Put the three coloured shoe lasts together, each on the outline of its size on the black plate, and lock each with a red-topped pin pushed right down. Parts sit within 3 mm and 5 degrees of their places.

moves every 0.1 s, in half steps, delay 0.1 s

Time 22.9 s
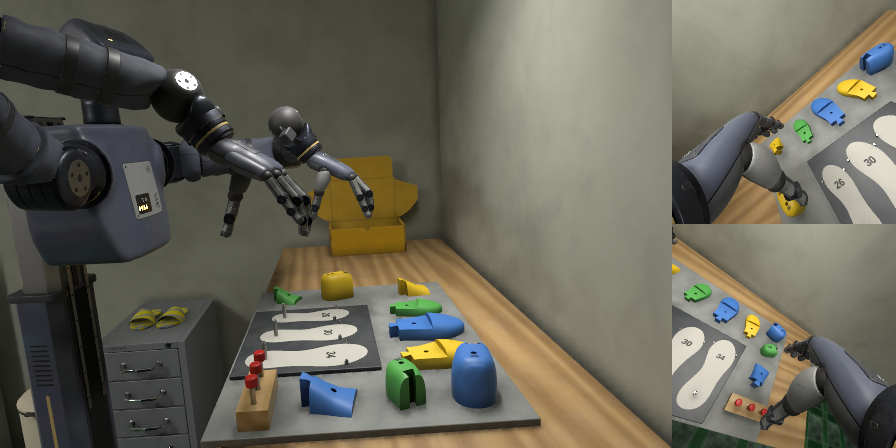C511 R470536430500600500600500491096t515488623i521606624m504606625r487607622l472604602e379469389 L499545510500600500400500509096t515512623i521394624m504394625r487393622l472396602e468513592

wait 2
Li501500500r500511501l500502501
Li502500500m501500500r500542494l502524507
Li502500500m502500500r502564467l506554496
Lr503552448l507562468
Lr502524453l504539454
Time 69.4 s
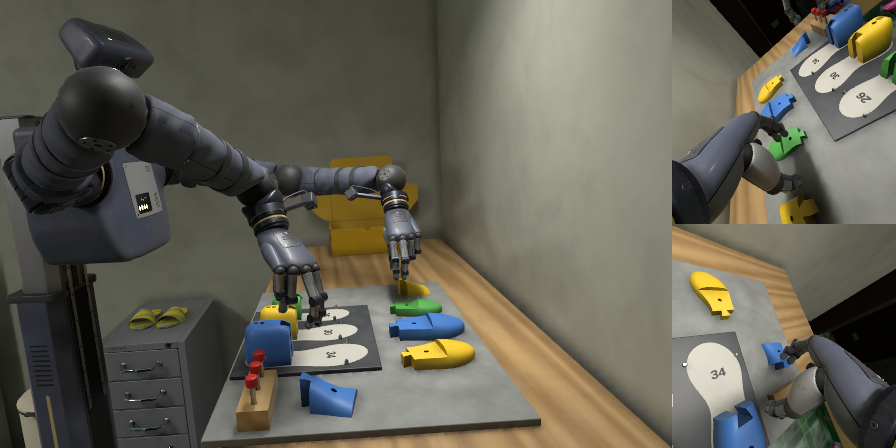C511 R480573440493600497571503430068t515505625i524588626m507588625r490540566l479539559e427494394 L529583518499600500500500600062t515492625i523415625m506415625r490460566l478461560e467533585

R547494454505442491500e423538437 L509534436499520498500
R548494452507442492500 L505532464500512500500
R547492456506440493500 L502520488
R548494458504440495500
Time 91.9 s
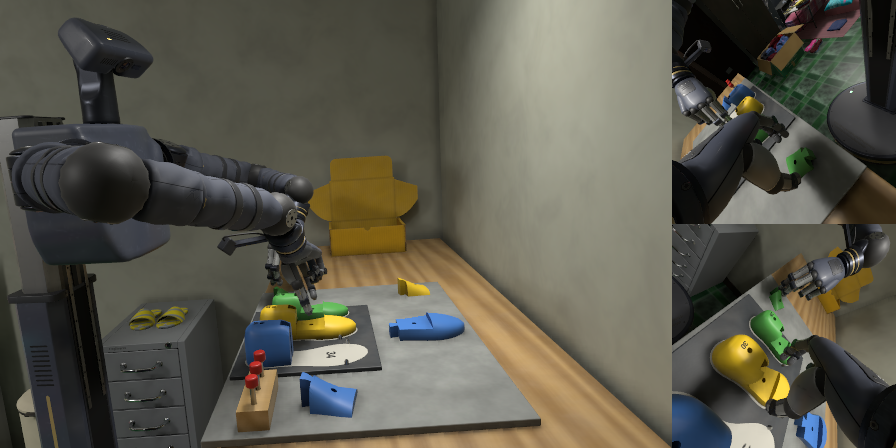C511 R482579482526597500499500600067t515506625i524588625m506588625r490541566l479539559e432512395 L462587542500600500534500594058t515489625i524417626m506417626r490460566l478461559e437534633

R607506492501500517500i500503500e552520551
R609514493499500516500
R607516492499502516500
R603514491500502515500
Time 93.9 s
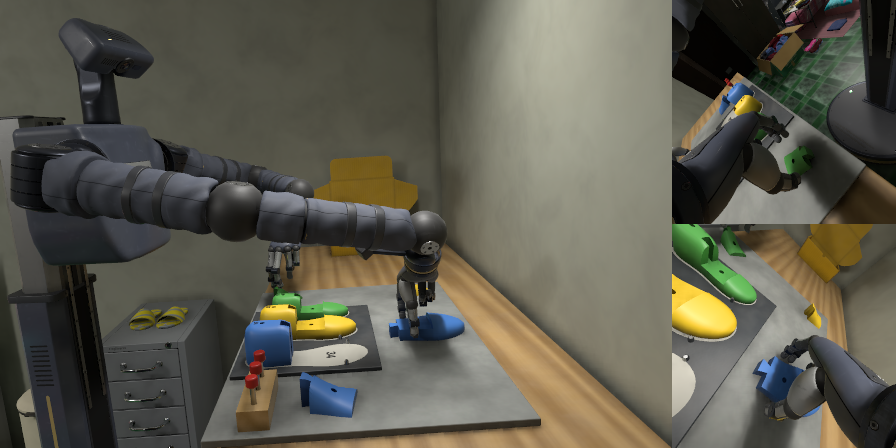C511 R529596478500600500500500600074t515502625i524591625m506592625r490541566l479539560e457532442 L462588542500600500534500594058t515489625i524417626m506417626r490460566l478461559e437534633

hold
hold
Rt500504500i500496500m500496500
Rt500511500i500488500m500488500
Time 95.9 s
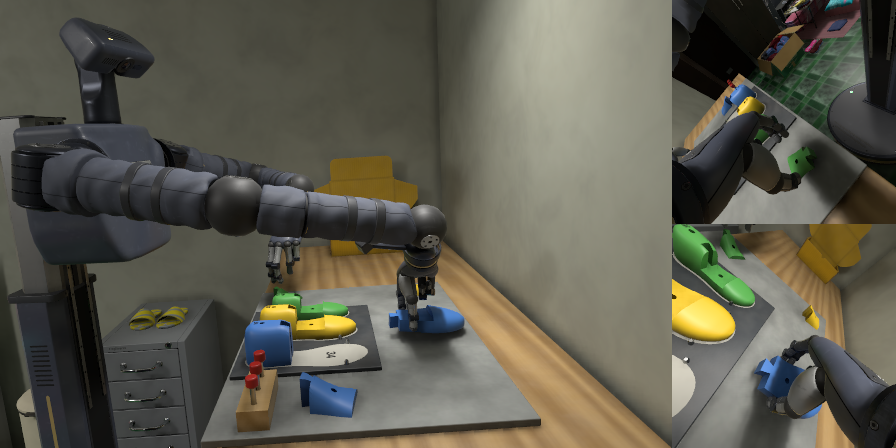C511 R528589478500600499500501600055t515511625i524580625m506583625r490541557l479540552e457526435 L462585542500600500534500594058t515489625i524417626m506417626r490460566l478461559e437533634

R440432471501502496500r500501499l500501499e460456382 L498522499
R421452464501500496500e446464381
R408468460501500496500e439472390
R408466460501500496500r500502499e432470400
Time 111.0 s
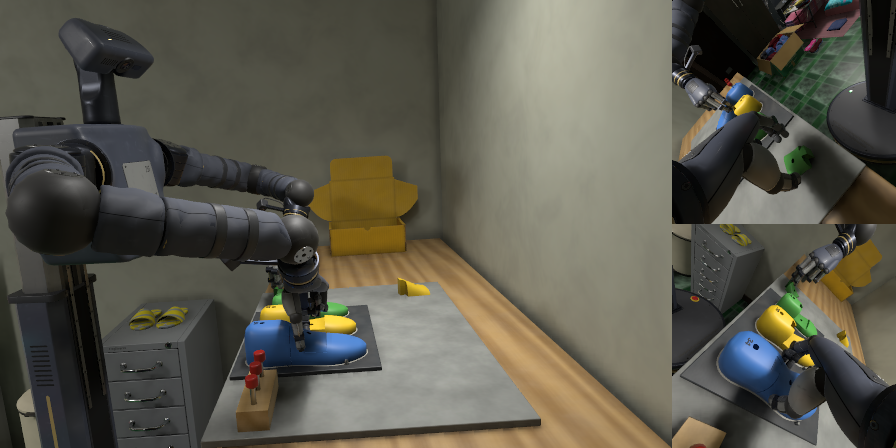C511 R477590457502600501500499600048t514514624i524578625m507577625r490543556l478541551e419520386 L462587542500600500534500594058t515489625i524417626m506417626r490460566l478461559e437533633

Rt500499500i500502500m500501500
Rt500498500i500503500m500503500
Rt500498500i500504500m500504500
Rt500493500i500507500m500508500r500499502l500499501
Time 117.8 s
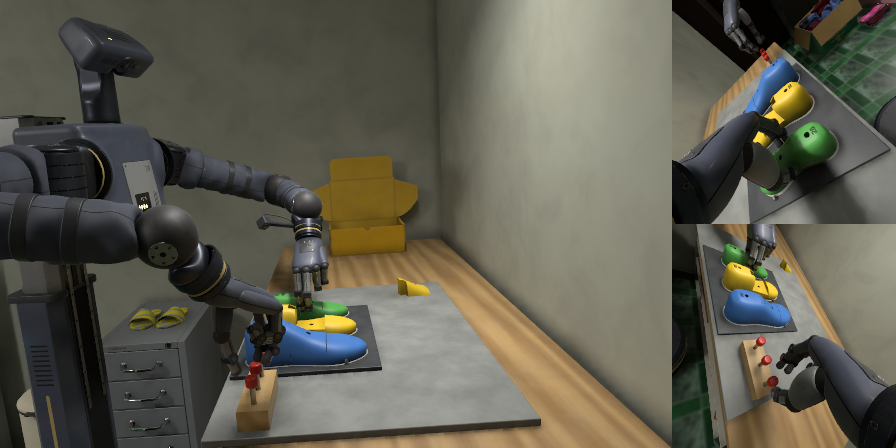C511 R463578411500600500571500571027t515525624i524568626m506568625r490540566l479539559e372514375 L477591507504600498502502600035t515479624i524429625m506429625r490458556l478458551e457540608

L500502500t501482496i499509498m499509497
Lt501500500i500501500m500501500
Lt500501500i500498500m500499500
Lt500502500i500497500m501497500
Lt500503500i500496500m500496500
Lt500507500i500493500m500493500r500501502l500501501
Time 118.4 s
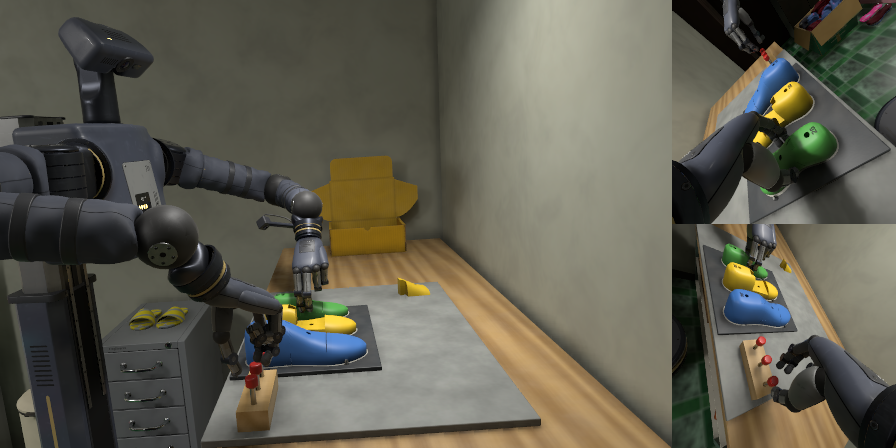C511 R463578411500600500571500571027t515525624i524568626m506568625r490540566l479539559e372514375 L477592507504600498502502600042t515482624i524425625m507426626r490458556l478458551e457540608

Lt500505500i500495500r500503503l501503503
Lt500503500r500502506l500501504
Lt500499500l501502504
Lm500501500r500500503l501501506
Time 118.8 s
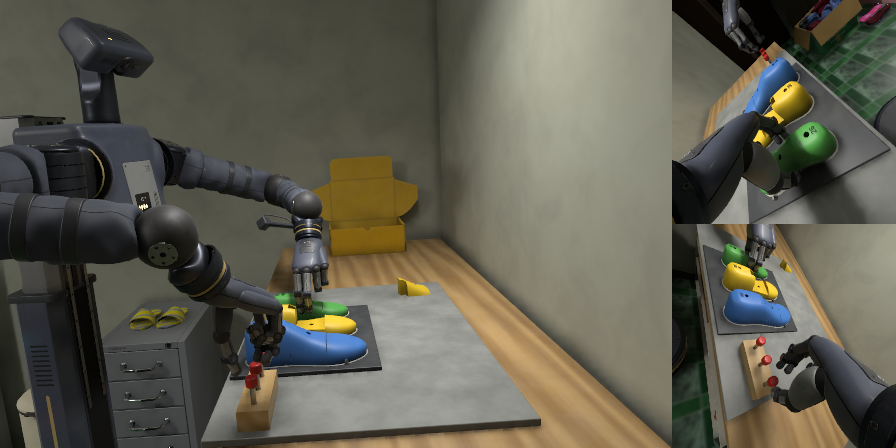C511 R463578411500600500571500571027t515525624i524568626m506568625r490540566l479539559e372514375 L477592507504600498502502600051t515487624i524421625m507420626r490460561l478460555e457540608

Lr500500502l501501504
Lr500500502
Lr500500502l500500501
Lr500500502l500500501
Lr500500502
L500486500
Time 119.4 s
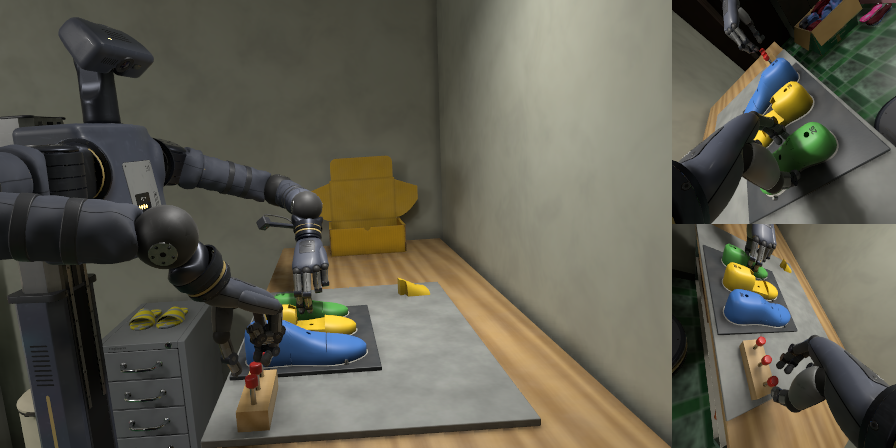C511 R463578411500600500571500571027t515525624i524568626m506568625r490540566l479539559e372514375 L477592507504600498502502600050t515486624i524421625m507421626r490460565l479461559e457540608

L500462500
L514446508t500503500i500498500m500497500
L539442524499498502500
L564458538501494502500t500505500i500496500m500495500
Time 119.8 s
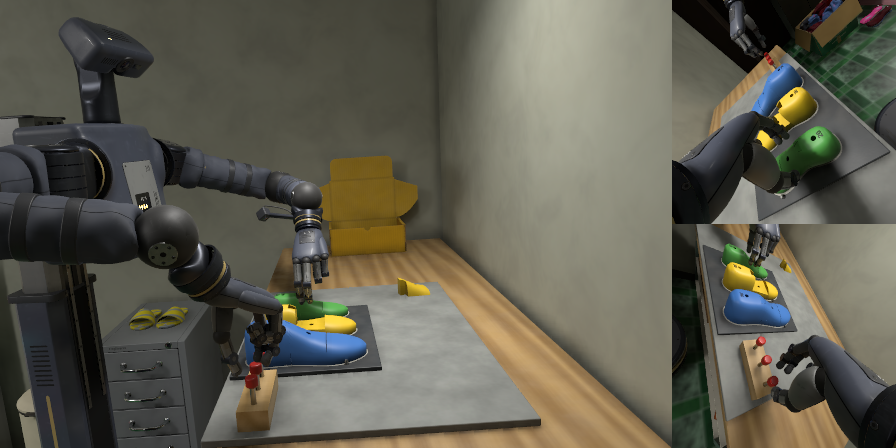C511 R462578411500600500571500571027t515525624i524568626m506568625r490540566l479539559e372514375 L479583508504600498502502600052t515487624i524420625m507420626r490460566l479461559e457536609

L584484548501492502500e502480509
L593502553501492502500t500505500i500495500m500495500
L597506554500492500500
L595508553500492500500
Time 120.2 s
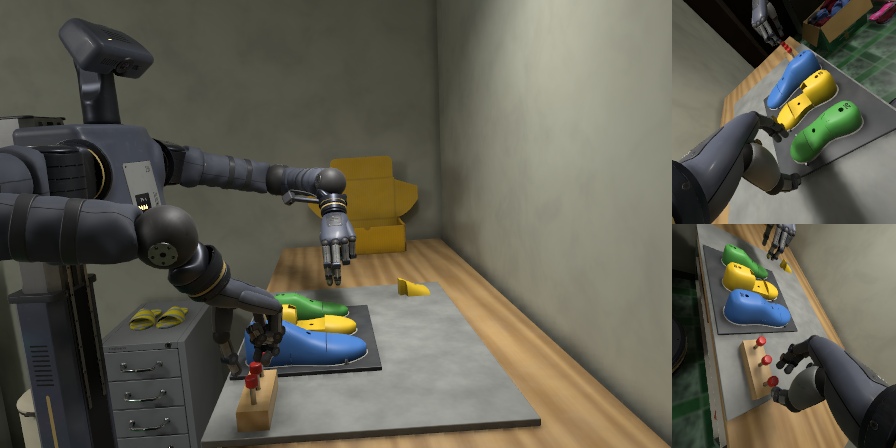C511 R463578411500600500571500571027t515525624i524568626m506568625r490540566l479539559e372515375 L498580518502600499496501600062t515492624i524415625m507415626r490460566l479461559e458533610

L594508555502492501500
L594508555502490501500
L595508553500490500500
L595508553500492500500e522490463
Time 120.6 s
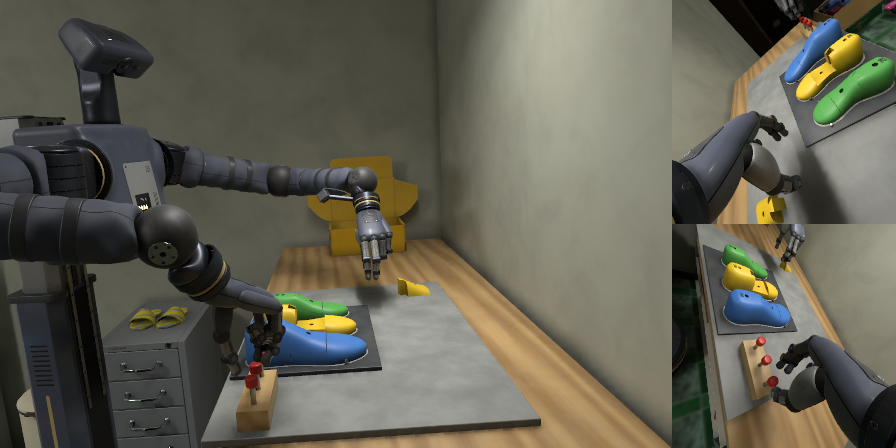C511 R463578411500600500571500571027t515525624i524568626m506568625r490540566l479539559e372515375 L518582530501600499489501599064t515493624i524414625m507413626r490460566l479461559e460534606

L595506553502492501500
L580510545502492501500
L555522531
L530522517
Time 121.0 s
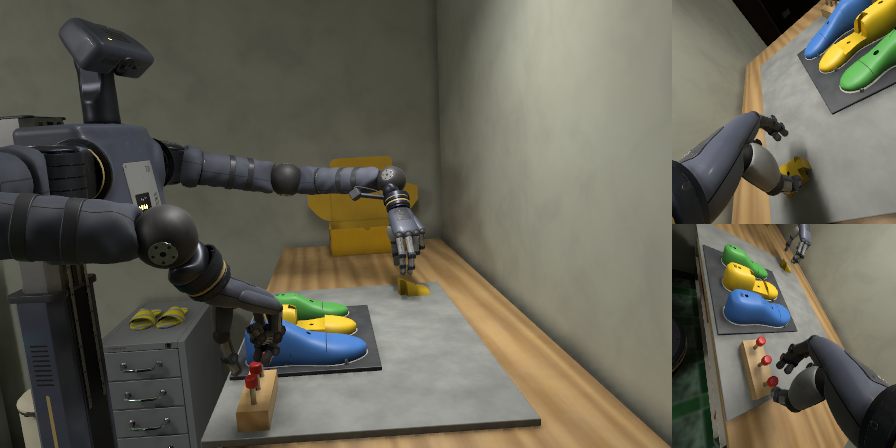C511 R463578411500600500571500571027t515525624i524568626m506568625r490540566l479539559e372515375 L537584540500600499484501599065t515493624i524414625m507413626r490460566l479461559e465532595

L512512508501498498500
L501502502
hold
hold
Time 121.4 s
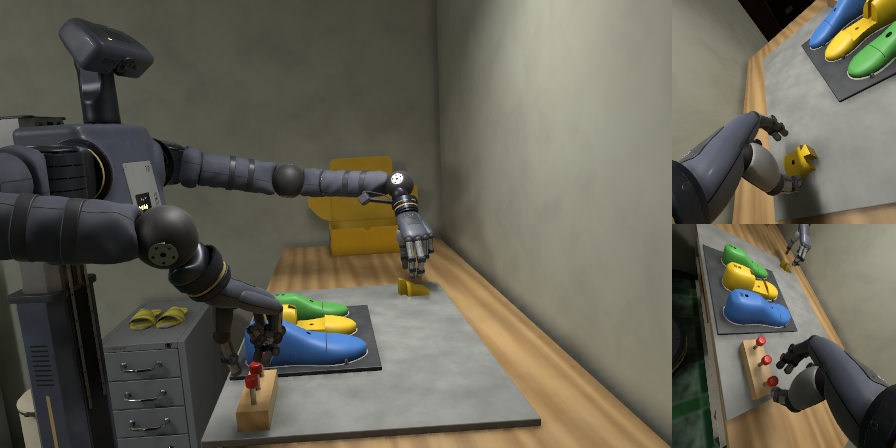C511 R463578411500600500571500571027t515525624i524568626m506568625r490540566l479539559e372515375 L540586541500600499483501599065t515493624i524414625m507413626r490460566l479461559e465533593

L500516500
L500532500
L500542500
L499542502
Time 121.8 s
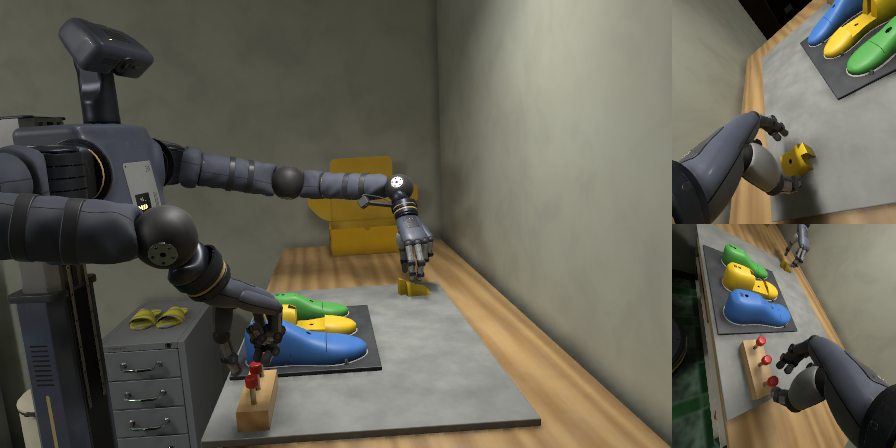C511 R463578411500600500571500571027t515525624i524568626m506568625r490540566l479539559e372515375 L539591541500600500483500599065t515493624i524414625m507413626r490460566l479461559e465535592

L498536499502500501500
L500526500
L500514500
hold
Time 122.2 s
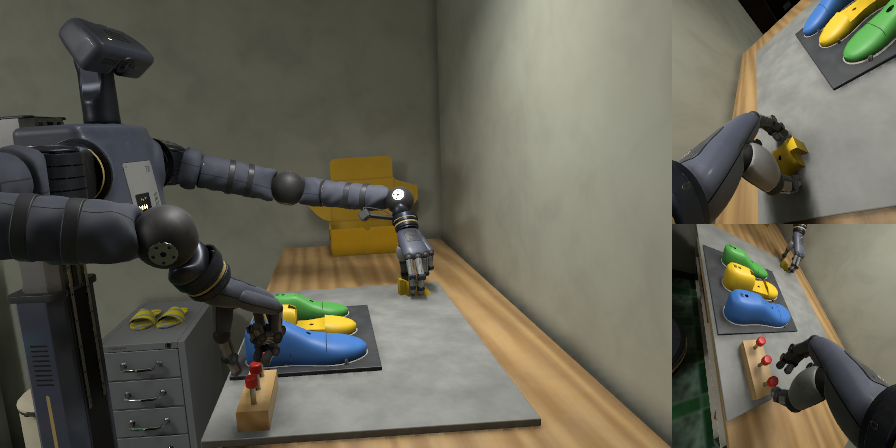C511 R463578411500600500571500571027t515525624i524568626m506568625r490540566l479539559e372515375 L539598542500600501483499599065t515493624i524414625m507413626r490460566l479461559e465538589

hold
L500498500t500495500i500504500m500504500
Lt500487500i500512500m500512500
Li500512500m500512500
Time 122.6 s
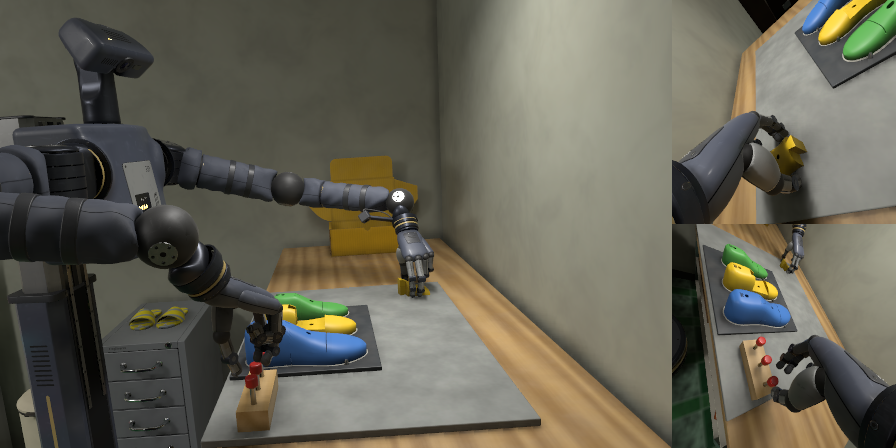C511 R463578411500600500571500571027t515525624i524568626m506568625r490540566l479539559e372515375 L539598542500600501483499599056t515489624i524418625m507418626r490460566l479461559e465538590

Lt500489500i500512500m500513500
Lt500502500i500506500m500503500
Lt501488498i499505499m499506498r500499499l500500499
Lt503473494i498509498m499510496r500500497l501500497
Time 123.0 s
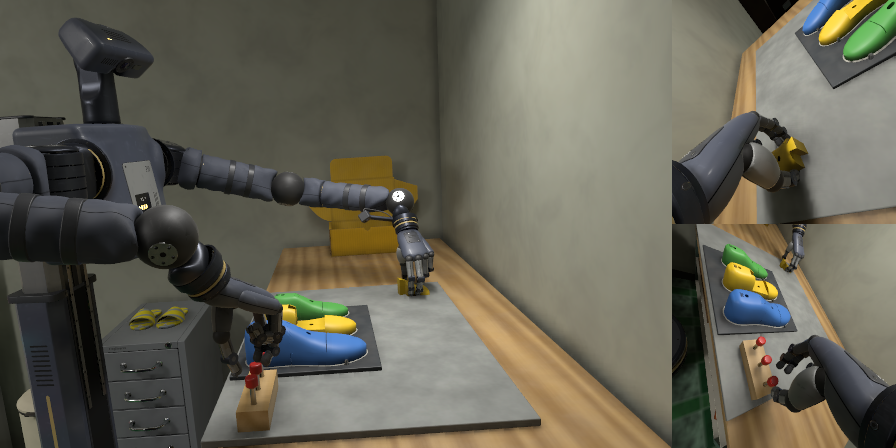C511 R463578411500600500571500571027t515525624i524568626m506568625r490540566l479539559e372515375 L539598542500600501483499599045t515486625i524426626m506425626r490460565l479461559e465538590

Lt504462488i498514496m499515494
Lt503464489i499515496r500500497
Lt503464489i499519496m500519494r500500497l501500497
hold
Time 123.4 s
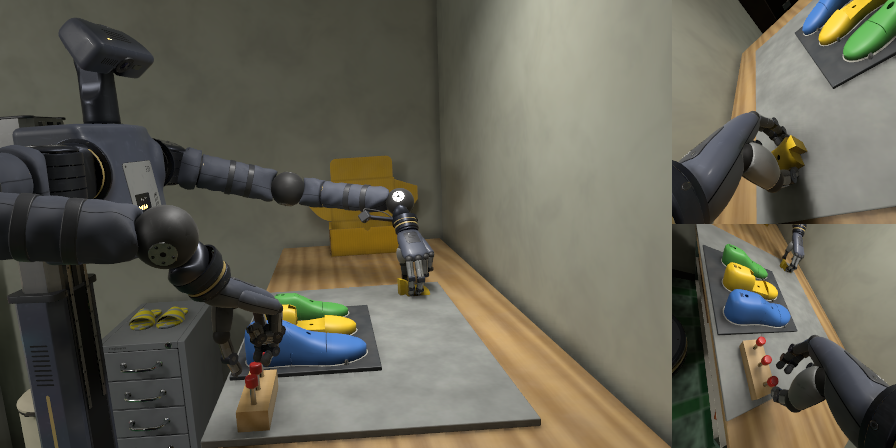C511 R463578411500600500571500571027t515525624i524568626m506568625r490540566l479539559e372515375 L539598542500600501483499599042t515481624i524425625m506425625r490460562l479461556e465538590

Lr500500497
Lr500499497l500500498
L500498500
L497478497
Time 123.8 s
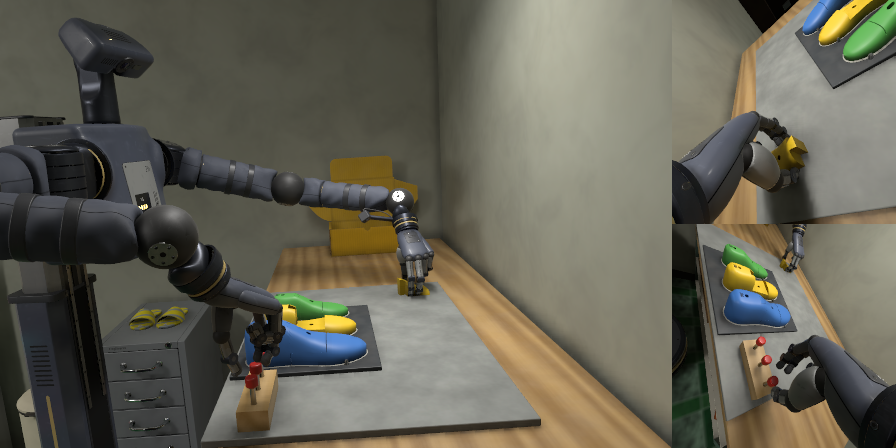C511 R463578411500600500571500571027t515525624i524568626m506568625r490540566l479539559e372515375 L539598542500600501483499599042t515482624i524426626m507425626r491459558l479461553e465538590

L490456491i498519495m499518494r499499498l500499499
L464456466500502500500e492484541
L439466440500504500500
L424476427500506500500r500499499l500499499
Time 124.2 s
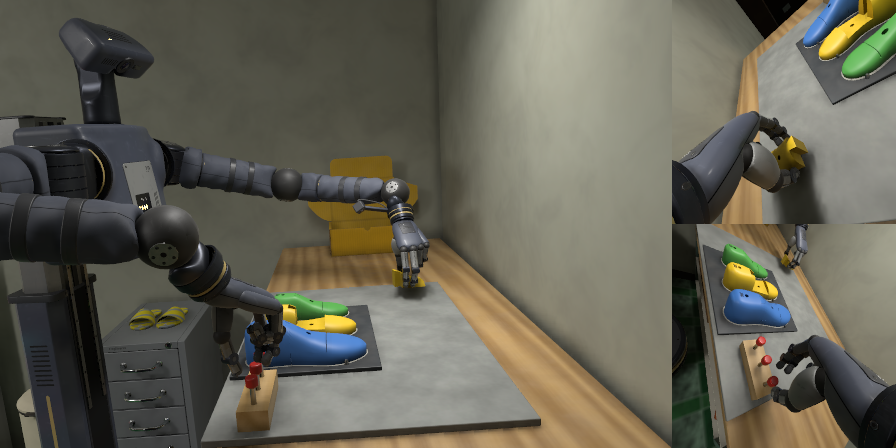C511 R463578411500600500571500571027t515525624i524568626m506568625r490540566l479539559e372515375 L532590534500600501485499599042t515482624i524426626m507425626r490459557l479460552e463535597

L422478425498506499500
L422478425498506499500
L422478426500506500500e500490506
L422478426500506500500e505486497
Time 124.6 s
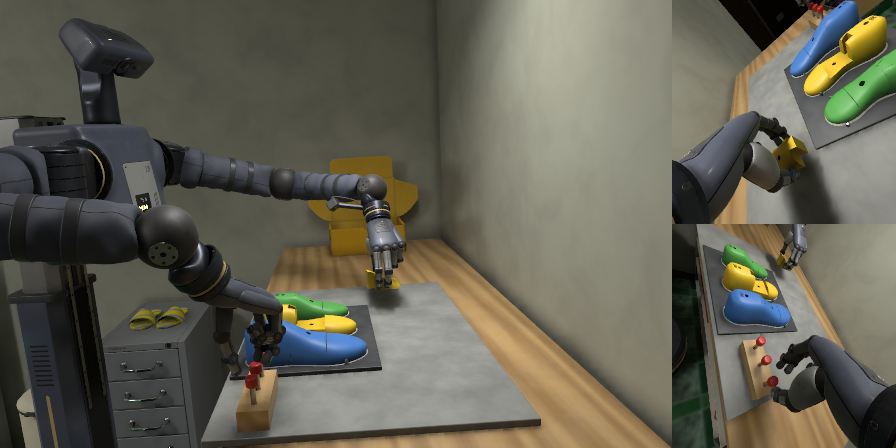C511 R463578411500600500571500571027t515525624i524568626m506568625r490540566l479539559e372515375 L515585518501600501489500599042t515482624i524426626m507425626r490458556l478459551e462535601

L422478425500506500500
L422478425500506500500
L424478425500506500500
L424476425500506500500
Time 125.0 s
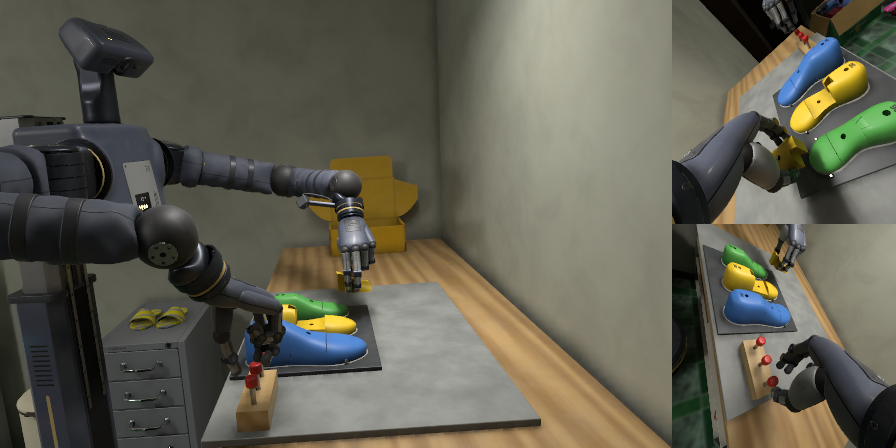C511 R463578411500600500571500571027t515525624i524568626m506568625r490540566l479539559e372515375 L498580502502600501493499600042t515482624i524426626m507425626r490458556l478459551e464533597

L424478425500506500500
L422478426498506499500e517486457
L427482430498506499500
L447498449
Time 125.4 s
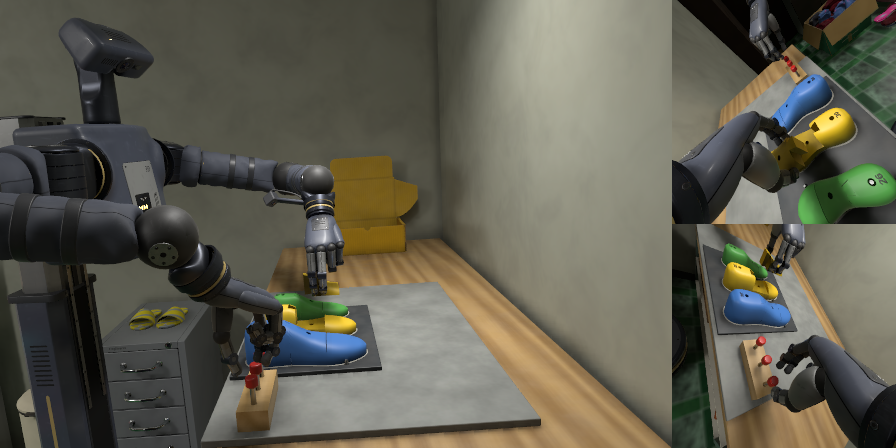C511 R463578411500600500571500571027t515525624i524568626m506568625r490540566l479539559e372515375 L481576487502600500498500600042t515482624i524426626m507425626r490458556l478459551e467531589

L469516470
L487516488
L497506497500502500500
L499500502
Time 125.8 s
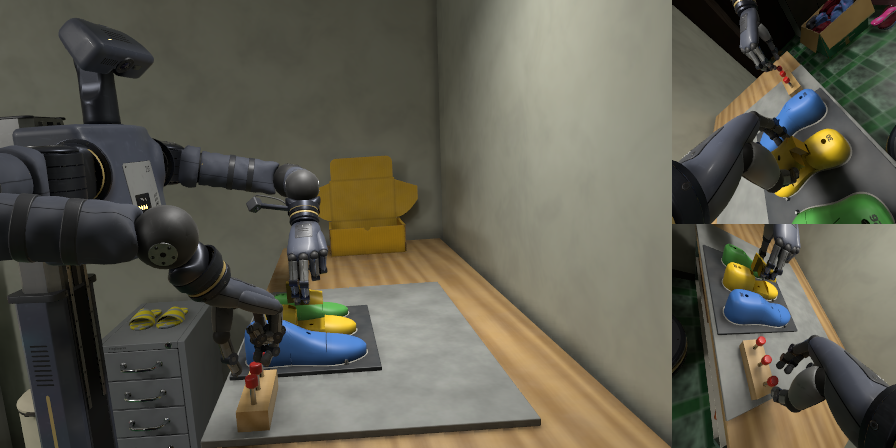C511 R463578411500600500571500571027t515525624i524568626m506568625r490540566l479539559e372515375 L477578483502600500499500600042t515482624i524426626m507425626r490458556l478459551e468532585

hold
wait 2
L500502500
L500506500
L500510500501500502500
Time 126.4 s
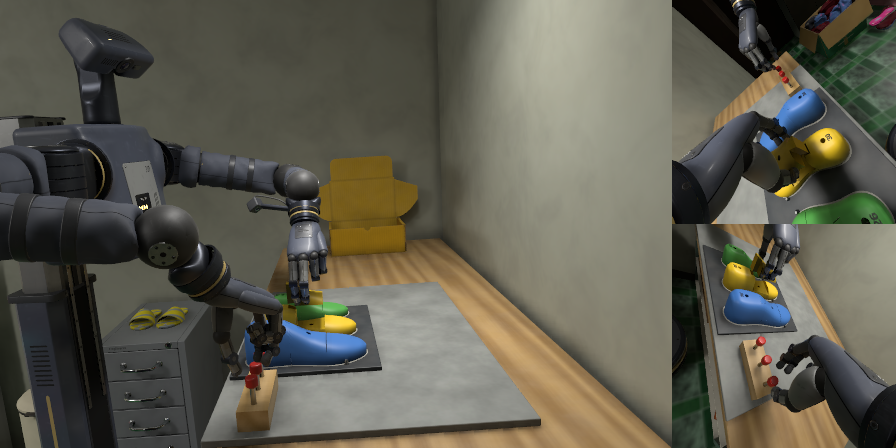C511 R463578411500600500571500571027t515525624i524568626m506568625r490540566l479539559e372515375 L477579483502600500499500600042t515482624i524426626m507425626r490458556l478459551e467532585

L500512500
L500512500
L500510500
L500510500
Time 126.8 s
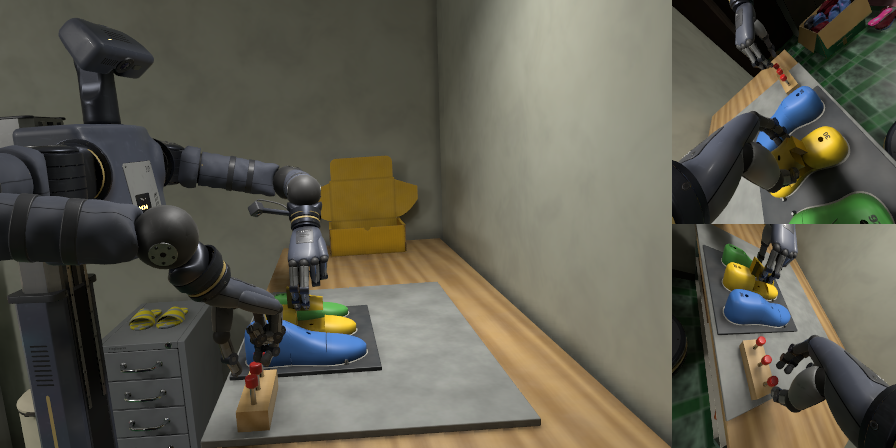C511 R463578411500600500571500571027t515525624i524568626m506568625r490540566l479539559e372515375 L477581483501600501499499600042t515482624i524426626m507425626r490458556l478459551e467534585

L500510500
L500510500
L500510500
L500512500
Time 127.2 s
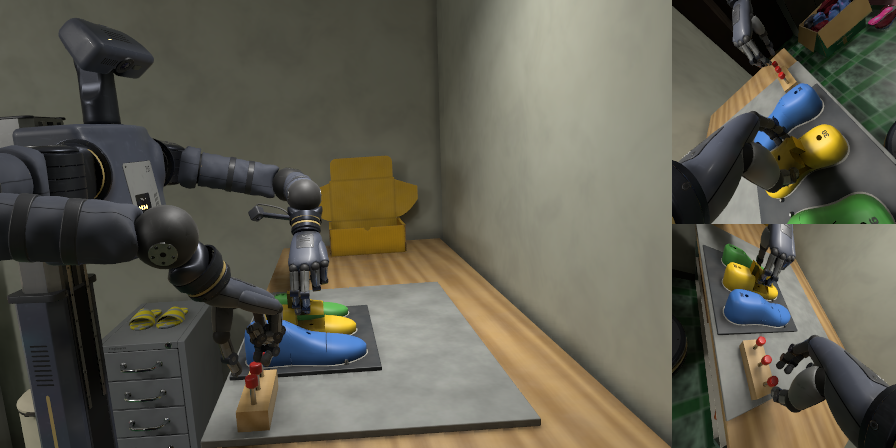C511 R463578411500600500571500571027t515525624i524568626m506568625r490540566l479539559e372515375 L477584482501600501499499600042t515482624i524426625m507425626r490458556l478459551e467535585

L500512500
L500512500
L498510499t502464488r500499499l500499499
L498510499
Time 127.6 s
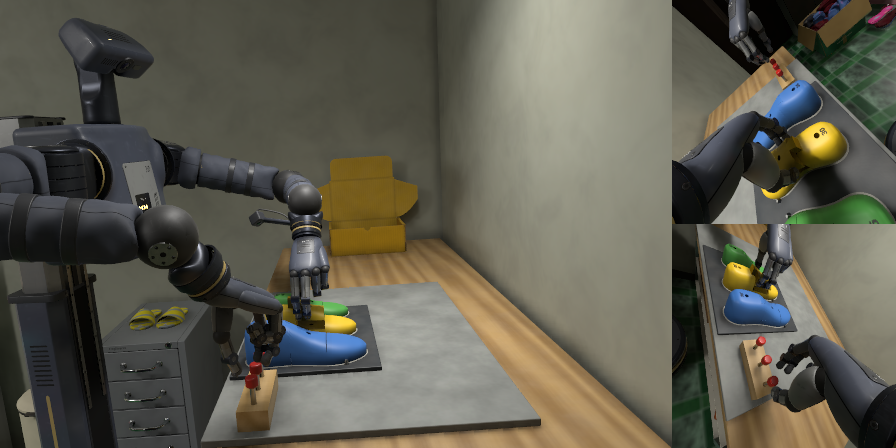C511 R463578411500600500571500571027t515525624i524568626m506568625r490540566l479539559e372515375 L477586482501600501499499600042t515482624i524426625m507425626r490458556l478459551e467536584

L500510500
L500510500
L499512502
L499512502
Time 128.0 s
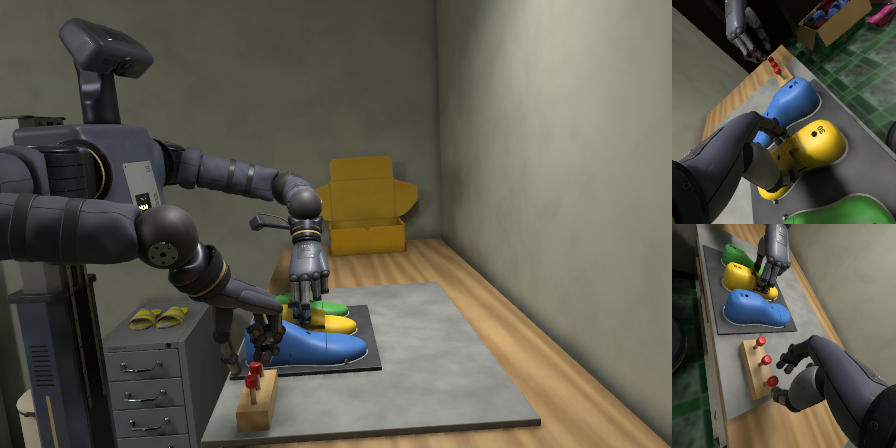C511 R463578411500600500571500571027t515525624i524568626m506568625r490540566l479539559e372515375 L477589482501600501499499600041t514482624i524426625m507425626r490457555l478458550e466538584

L500512500
L500508500
hold
hold
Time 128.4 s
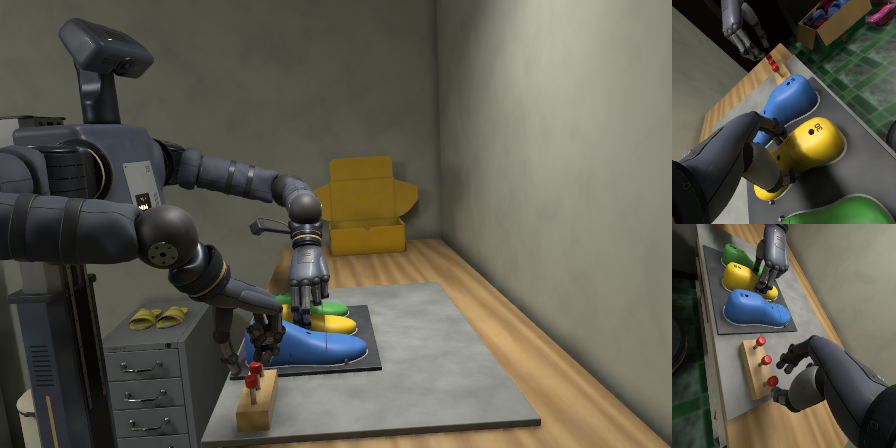C511 R463578411500600500571500571027t515525624i524568626m506568625r490540566l479539559e372515375 L477591482501600501499499600042t514482624i524426625m507425626r490457555l478458550e466539584

Lt502481496i499509498m500509497
Lt501500500i500501500m500501500
Lt500501500i500498500m500499500
Lt500502500i500497500m500497500
Lt500503500i500496500m500496500
Lt500507500i500493500m500493500r500501502l500501501
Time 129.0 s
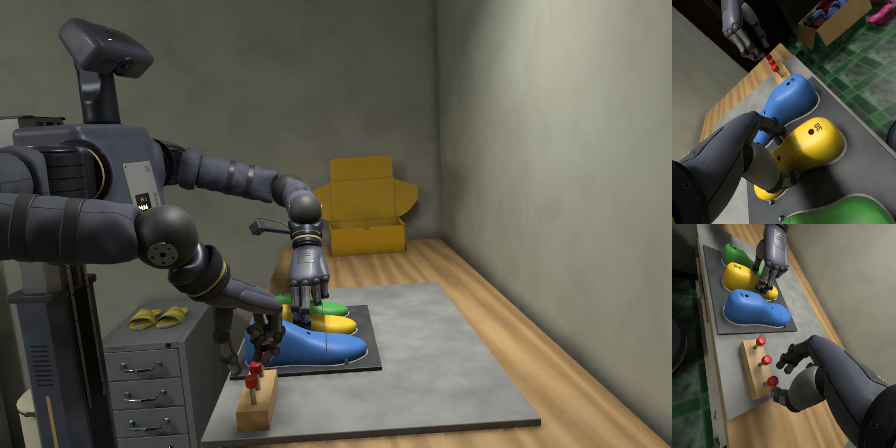C511 R463578411500600500571500571027t515525624i524568626m506568625r490540566l479539559e372515375 L477591482501600501499499600048t514485624i524423625m507422626r490457555l478458550e466539584

Lt500505500i500496500m499495500r500502506l501502505
Lt501502500m499498500r500501505l500501504
Lt501499500i499500500r500503504l501502504
Lt501498500r500501505l501501504
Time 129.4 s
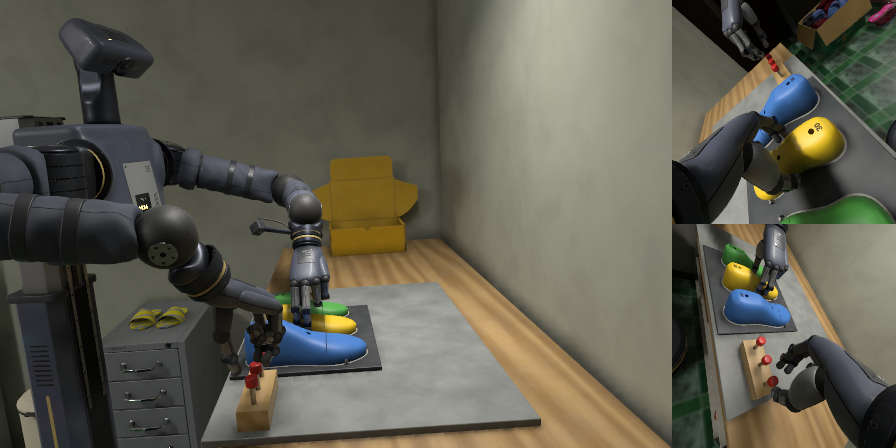C511 R463578411500600500571500571027t515525624i524568626m506568625r490540566l479539559e372515375 L477591482501600501499499600057t515490624i524418625m506418626r490459561l478460555e466539584

Ll501501504
hold
Lr500500502l500500502
R500506500 L500486500r500500501
